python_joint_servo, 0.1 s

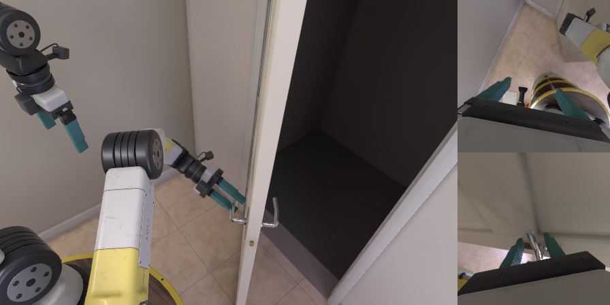R joints -47 70 -15 77 -48 88 45, 597 0 895, 14 -92 -37, 21 -34 92, 50. L joints 3 -26 -10 120 -18 79 -6, 307 312 1200, 6 9 -99, 8 -99 -8, 110. Camera 140 -309 1664, 57 44 -70, 63 -77 3
right.servo_j([-0.815, 1.223, -0.253, 1.345, -0.833, 1.527, 0.782])
right.gripper.move(0.050)
left.servo_j([0.055, -0.447, -0.169, 2.090, -0.308, 1.381, -0.098])
left.gripper.move(0.110)

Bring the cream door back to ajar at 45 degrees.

right.servo_j([-0.815, 1.220, -0.250, 1.344, -0.830, 1.526, 0.779])
